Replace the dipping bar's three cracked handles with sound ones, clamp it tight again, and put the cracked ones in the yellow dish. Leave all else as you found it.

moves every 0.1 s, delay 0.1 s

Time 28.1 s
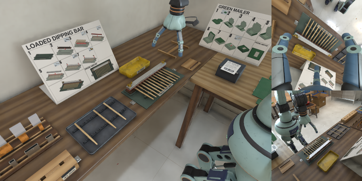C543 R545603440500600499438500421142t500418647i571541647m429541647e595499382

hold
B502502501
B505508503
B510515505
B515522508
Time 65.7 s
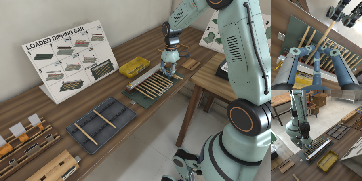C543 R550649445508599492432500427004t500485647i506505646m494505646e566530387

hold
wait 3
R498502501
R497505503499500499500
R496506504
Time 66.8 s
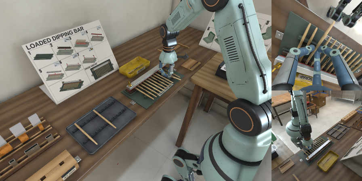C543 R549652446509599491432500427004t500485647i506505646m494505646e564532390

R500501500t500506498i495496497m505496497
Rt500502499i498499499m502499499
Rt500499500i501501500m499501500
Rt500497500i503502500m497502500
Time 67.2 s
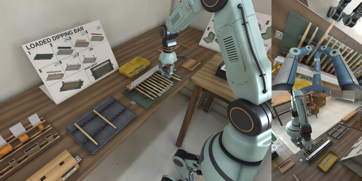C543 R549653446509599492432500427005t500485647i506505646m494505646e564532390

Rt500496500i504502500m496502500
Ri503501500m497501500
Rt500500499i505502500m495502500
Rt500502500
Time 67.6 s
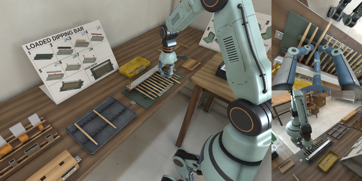C543 R549653446509599492432500427012t500481647i510507646m490507646e564532390

Rt500502500
R500498500
R500497500t500498500i503501501m496502501
R500497500
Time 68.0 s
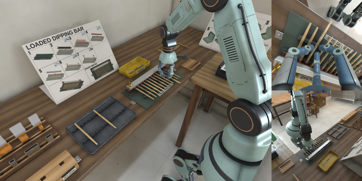C543 R549652446509599491432500427016t500483647i513509646m487508646e564532390

R500497500i503501501
Ri502501500
R500499500
hold
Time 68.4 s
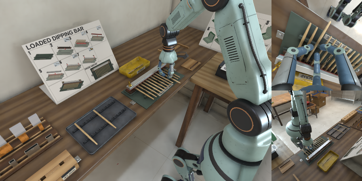C543 R549651446509599492432500427022t500481647i516510647m484510647e564532389

hold
R505497496500497500500t500501499i499499499m501499499
R511494490500493501500t500505500i496497500m504497500
R522495482502484504500
R531498475503476507500t500504500
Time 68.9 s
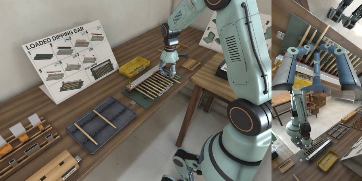C543 R551650444509599492436499423020t500482646i516509646m485509646e566530387

R534500471504475507500t500505500i496498500m504497500
R533501472504479505500t500505500i496498500m504497500
R525506479502488502500t500505500i496498500m505497500
R515512487t500505500i495497500m505497500
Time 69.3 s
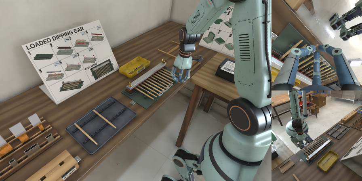C543 R565650433500600500466500406008t500489647i511506647m489506647e573521376

R505512496t500505500i495497500m505497500
R498508502t500505500i495497500m505498500
R494504505t500503499i497498498m504498498
R493501506t500507496i492495495m509495495
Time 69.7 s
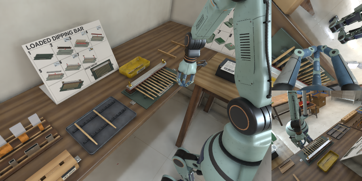C543 R568654430500600500469500405000t500493648i507504648m493504648e573522377

R492500507t500509495i489494493m511493493
R492499507
R491500507m510494494
R491500508t500506498i492495496m508496496
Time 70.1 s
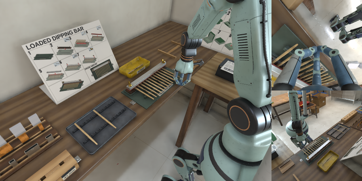C543 R565654433500600500469500405000t500494647i507504647m495503647e572523379

R491500508t500505498i494496497m506496497
R492500507
R496500504
hold
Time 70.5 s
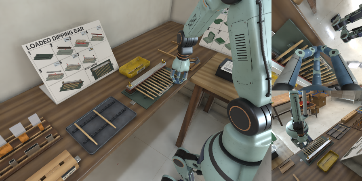C543 R561654436500600500468500405000t500494647i507504647m495503648e571525381

hold
hold
R501493499
R501485498
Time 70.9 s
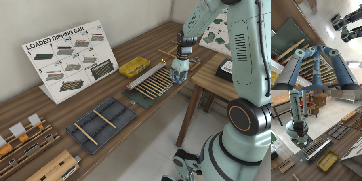C543 R561654436500600500469500405000t500494647i507504647m495503648e571525381

R497479496500504500500
R489478494500510500500
R474486490500522500500t500502498i496498497m503498497
R464496487500530500500t500498499i499500498m499500498
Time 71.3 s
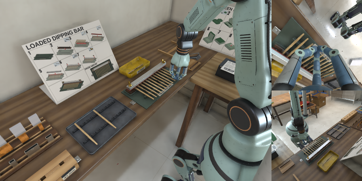C543 R557645434500600500458500409000t500494647i507504647m494504648e572521375

R470503489500524500500t500493499i505503499m494503499
R483506494499514501500
R493504498499507501500t500495500
hold
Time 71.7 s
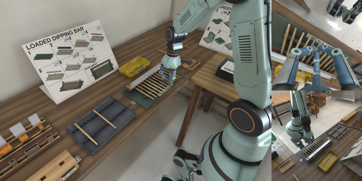C543 R546646430500600500432500427009t500487646i511506646m489506647e569521373

hold
hold
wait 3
R497506497
R495512494
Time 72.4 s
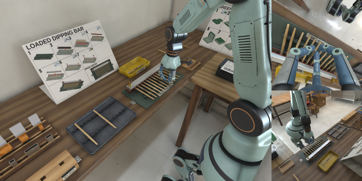C543 R546646430500600500431500427012t500486647i512507646m488507647e569522373

R496513495
R497512497
R499511499
R500510500
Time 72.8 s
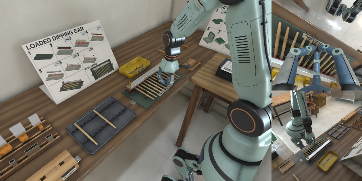C543 R544652428500600500431500427012t500486647i512507646m488507647e567523376

R500506500
hold
hold
Ri496498500m505497500
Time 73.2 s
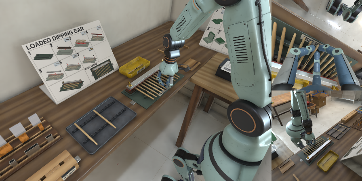C543 R544654428500600500431500427012t500486647i512507646m488507647e566524377

hold
Ri496498500
Ri496497500m506496499
Ri496497500
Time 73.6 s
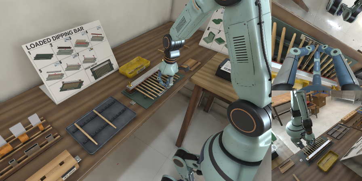C543 R544654428500600500431500427007t500486647i509506647m492506648e566524377

Rt500501499i499499499m502498498
Rt500506497i495496496m506495495
Rt500510495i490494492m511492492
Rt500512494i487492491m513491491
Rt500511495
R502500498
